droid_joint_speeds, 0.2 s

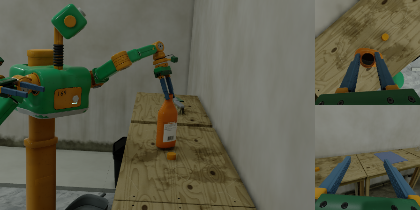R joints 0 39 77 141 -76 86 0, 319 -261 1161, 91 41 -7, 41 -91 -6, 80. L joints 118 -7 78 93 84 98 -78, 365 387 1085, 39 6 -92, 17 -98 1, 33. Torso joints 777. Camera 1542 -920 1446, -67 70 -22, 71 70 6

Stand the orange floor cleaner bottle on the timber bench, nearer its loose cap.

[0.00, 0.00, -0.01, 0.00, -0.01, 0.00, 0.00, 0.00, -0.01, -0.01, 0.01, 0.01, 0.01, -0.01, 0.00, 0.71, 0.000]
